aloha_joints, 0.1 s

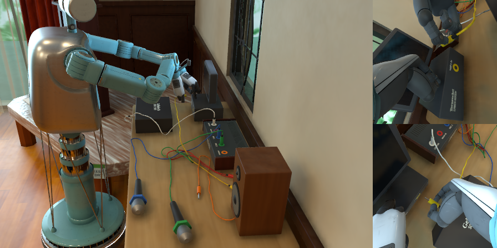R joints 71 14 -66 82 49 -99 171, 574 -51 118, 41 50 -76, -19 -77 -61, 0, tips 18 36 105, 19 56 107, 6 45 62. L joints 78 12 -84 53 96 -29 -46, 661 -10 93, 33 -14 -93, -33 91 -25, 0, tips 21 -44 80, 17 -47 124, 6 -44 75. Torso joints 303. Base. Camera -66 -1678 862, 33 82 -46, 93 -37 1
[1.369, 0.214, -1.468, 0.931, 1.673, -0.513, -0.801, 0.00, 0.021, -0.044, 0.080, 0.017, -0.047, 0.124, 0.006, -0.044, 0.075, 1.244, 0.242, -1.146, 1.432, 0.863, -1.725, 2.990, 0.00, 0.018, 0.036, 0.105, 0.019, 0.056, 0.107, 0.006, 0.045, 0.062, 0.303, 0.000, 0.000, 0.000]

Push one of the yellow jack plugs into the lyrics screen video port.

[1.365, 0.212, -1.464, 0.925, 1.675, -0.514, -0.809, 0.00, 0.021, -0.044, 0.080, 0.017, -0.048, 0.125, 0.006, -0.044, 0.075, 1.188, 0.204, -1.204, 1.335, 0.808, -1.604, 2.983, 0.00, 0.021, 0.054, 0.094, 0.023, 0.039, 0.096, 0.006, 0.045, 0.062, 0.304, 0.000, 0.000, 0.000]
